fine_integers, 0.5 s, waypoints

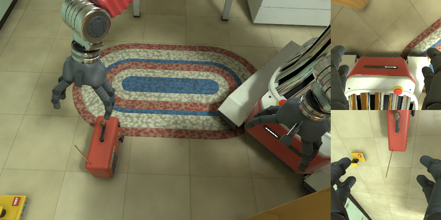R 686 -422 343, 33 3 -94, -62 76 -20, 111, tips 18 -64 146, 18 63 147, -18 63 147, -18 -63 147. L 396 -17 346, 0 0 -100, 0 -100 0, 126, tips 18 74 147, 18 -74 147, -18 -74 147, -18 74 147. Camera 767 -47 865, -37 -36 -85, -73 69 2
68613,-42209,34284,-9868,26297,-1304,11099,1842,-6378,14638,1842,6321,14704,-1842,6319,14704,-1842,-6320,14704,39614,-1696,34605,31392,1,9,12610,1842,7402,14656,1842,-7409,14653,-1842,-7409,14653,-1842,7410,14652

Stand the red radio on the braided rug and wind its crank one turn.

68268,-42239,25130,-9883,26325,-1291,11103,1842,-6362,14702,1842,6355,14697,-1842,6355,14697,-1842,-6356,14697,39219,-1642,25791,31435,2,-172,12610,1842,7402,14656,1842,-7409,14653,-1842,-7409,14653,-1842,7410,14652
